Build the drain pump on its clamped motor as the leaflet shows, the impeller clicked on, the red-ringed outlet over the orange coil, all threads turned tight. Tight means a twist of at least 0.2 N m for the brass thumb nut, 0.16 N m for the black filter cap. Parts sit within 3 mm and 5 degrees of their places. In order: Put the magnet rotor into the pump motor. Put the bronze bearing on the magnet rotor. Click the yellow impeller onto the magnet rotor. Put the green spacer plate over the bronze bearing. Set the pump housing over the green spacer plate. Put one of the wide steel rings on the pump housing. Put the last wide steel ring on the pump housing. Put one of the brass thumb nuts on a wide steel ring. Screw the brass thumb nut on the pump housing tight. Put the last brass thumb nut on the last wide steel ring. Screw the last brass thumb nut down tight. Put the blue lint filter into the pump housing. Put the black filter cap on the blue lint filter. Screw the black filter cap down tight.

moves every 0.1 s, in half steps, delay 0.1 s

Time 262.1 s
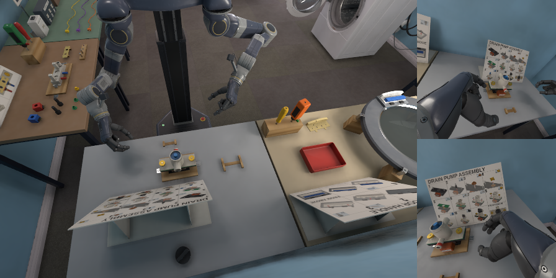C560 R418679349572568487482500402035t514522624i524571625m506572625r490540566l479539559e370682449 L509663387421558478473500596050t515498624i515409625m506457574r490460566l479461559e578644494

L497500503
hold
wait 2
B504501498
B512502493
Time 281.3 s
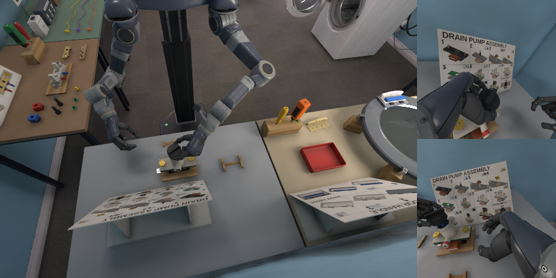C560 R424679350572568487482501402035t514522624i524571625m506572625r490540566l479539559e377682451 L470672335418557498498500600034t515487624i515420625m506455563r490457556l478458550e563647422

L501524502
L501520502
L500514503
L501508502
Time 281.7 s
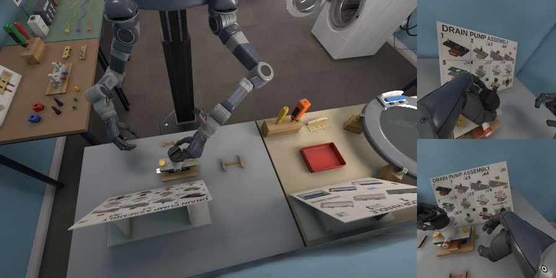C560 R424679350572568487482501402035t514522624i524571625m506572625r490540566l479539559e377682451 L471677335418558499498499600034t515487624i515420625m506455563r490457556l478458550e562650423

L501504502
hold
L503500503
hold
hold
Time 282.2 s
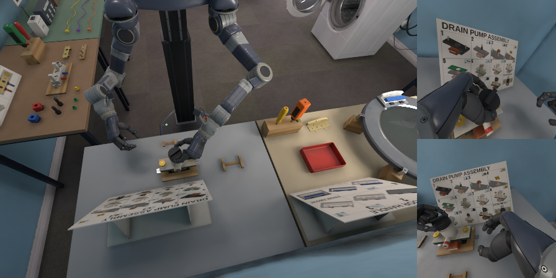C560 R424679350572568487482501402035t514522624i524571625m506572625r490540566l479539559e377682451 L470678335418558499498500600035t515487624i515419625m506455563r490457556l478458550e562651423

Lt500490499i500509499
Lt499500500i499500500
Lt500502500i500499500
Lt500503500i500498500
Lt500504500i500497500
Lt500507500i500493500m500501503r500501502l500501501
Lt500505500i500494500m500502506r500503503l501502505
Li500497500m500502508r500502506l500501504
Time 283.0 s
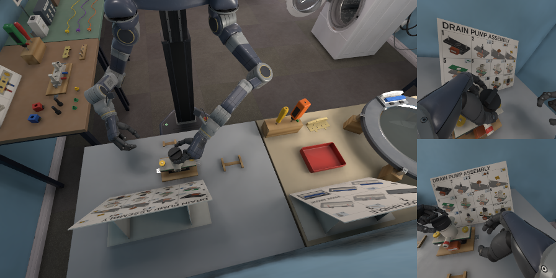C560 R424679350572568487482501402035t514522624i524571625m506572625r490540566l479539559e377682451 L471678335418558499498499600044t515494625i515413625m506455565r490458557l478459551e562651423

Lm500501507r500501504l501501506
Lm500500505
Lr500500502l501501504
Lr500500502
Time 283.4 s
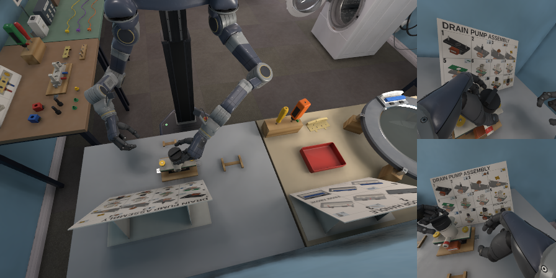C560 R424679350572568487482501402035t514522624i524571625m506572625r490540566l479539559e377682451 L471678335418558499498500600046t515495624i515412625m506457573r490460562l479460557e562651423

Lr500500502
Lr500500502
Lr500500502
L501496502
L504490502t500499500
L508482504
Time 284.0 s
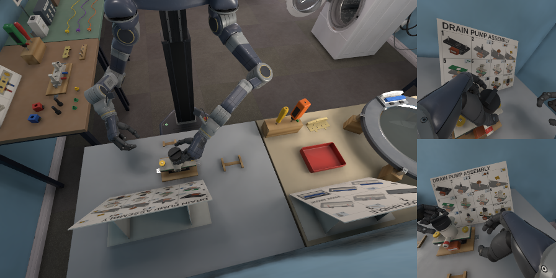C560 R424679350572568487482501402035t514522624i524571625m506572625r490540566l479539559e377682451 L471678335418558499498500600046t515495624i515412625m506457574r490460565l479461559e562651423

L511474504
L512474503
L510480502e507488499
L507488502e506490498
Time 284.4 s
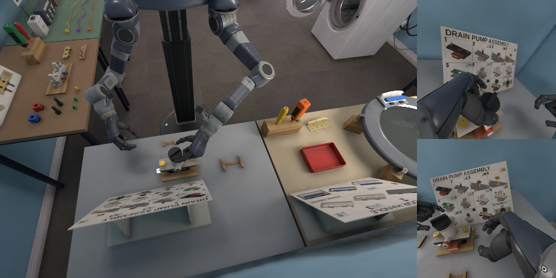C560 R424679350572568487482501402035t514522624i524571625m506572625r490540566l479539559e377682451 L473673335418558498498500600045t515495624i515412625m506457574r490460565l479461559e564649423

hold
hold
hold
Lt500501500i500499500m500500501
Lt500504500i502494500m500499512
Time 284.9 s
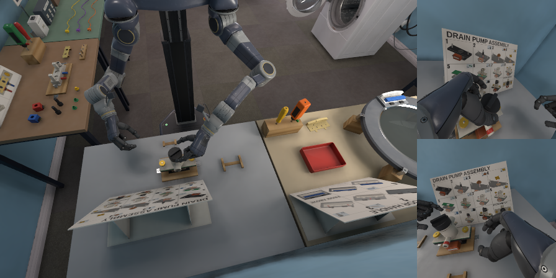C560 R424679350572568487482501402035t514522624i524571625m506572625r490540566l479539559e377682451 L474672335418558499498500600045t515495624i515412625m506457574r490460565l479461559e565648423

Lt500510500i505490500m499489532
Lt500515499i506489500m499461547
L500498503t500513498i506489499m500441537
Li504492499m501455518
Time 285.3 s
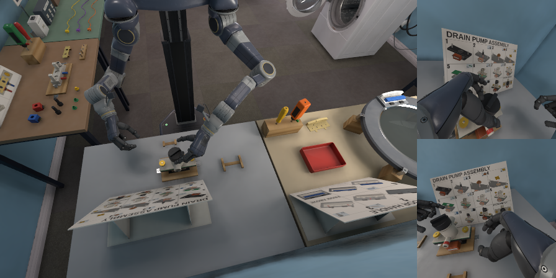C560 R424679350572568487482501402035t514522624i524571625m506572625r490540566l479539559e377682451 L473672335418558499498500600075t515507624i521400625m505435617r490460565l479461559e565648423

Lt500503499m501474502
Lm501489500
hold
hold
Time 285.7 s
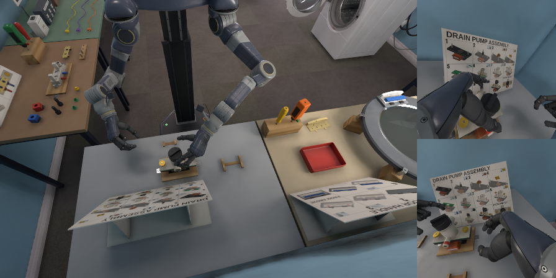C560 R424679350572568487482501402035t514522624i524571625m506572625r490540566l479539559e377682451 L473672335418558499498500600096t515512623i523395625m506396625r490460565l479461559e565648423

hold
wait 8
L500496503500496497500t500494502i500503501m500502500
L498494504501490492500t500489502i500511501m500511500
L495490507502482483500t500491501i500512500m500511499
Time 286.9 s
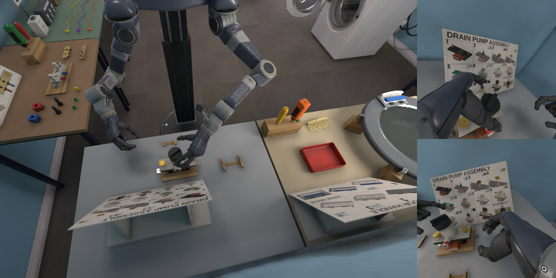C560 R424679350572568487482501402035t514522624i524571625m506572625r490540566l479539559e377682451 L473672335419559497496499600096t515509624i523397625m506395626r490460565l479461559e565647423

L492488506503474475500i500509499m500511499
L491484505505466468500t500497500i500502499m500505500
L490478503508460465500m500501500
L490478503511456463500t500494501i500503501m500502501
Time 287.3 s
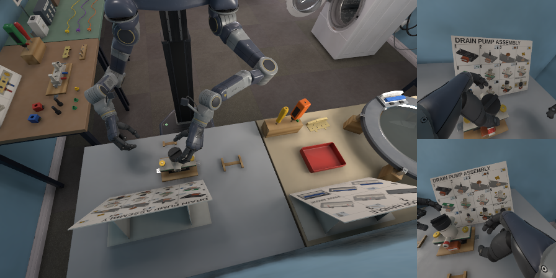C560 R424679350572568487482500402035t514522624i524571625m506572625r490540566l479539559e377682451 L472670336435574484475499597078t515501624i523409625m506407625r490460565l479461559e563640418

L488478502514454463500t500499500i501500500m500501500e423440436
L488480502518456462500t500498500i500502500m500502500e406432437
L488482502522456464500t500492500i500504500m500505499r500500498l500500498
L488482502525456467500t500501500i500499500m500499500r500500501l500500501
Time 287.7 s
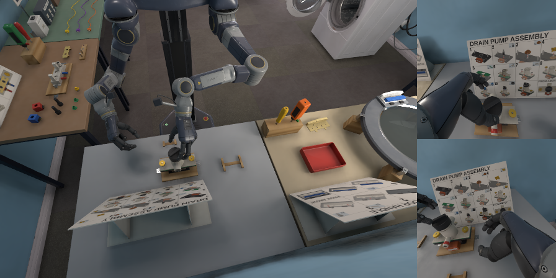C560 R424679350572568487482501402035t514522624i524571625m506572625r490540566l479539559e377682451 L471666335465590476444500583073t515498625i524410625m506409625r490460565l479461559e548628405

L488484502527456470500t500501499m500499500l500500501
L490486500530458473500
L491490502530462476500
L494498502523470481500t500501500
